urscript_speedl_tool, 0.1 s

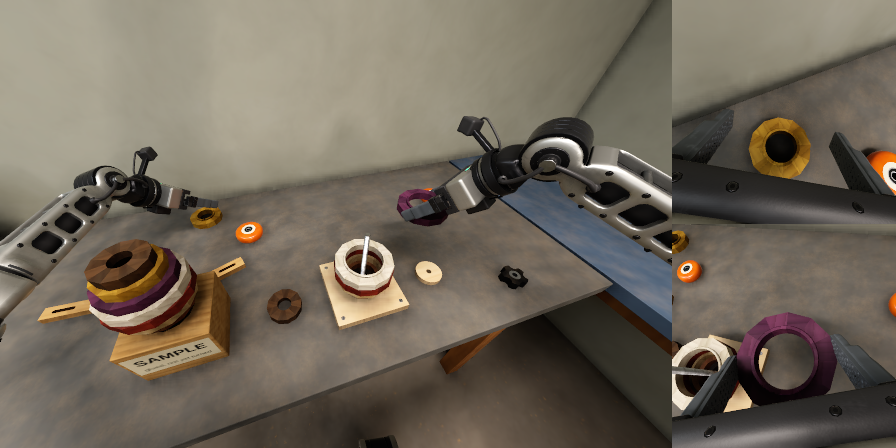R 177 288 372, -44 76 48, 73 0 68, 98. L -382 388 515, 26 68 69, 94 0 -35, 105. Base. Head -6 43. Camera 460, 0 68 73, 100 0 0

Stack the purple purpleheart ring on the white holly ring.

speedl(in_tool([0.090, -0.205, -0.042, 0.37, 0.00, -0.44]), a=5) # right
rq_move(58) # right
speedl(in_tool([0.000, 0.000, 0.000, 0.00, 0.00, 0.00]), a=5) # left
rq_move(11) # left
set_base([0.000, 0.000, 0.00])
set_head([0.00, 0.00])
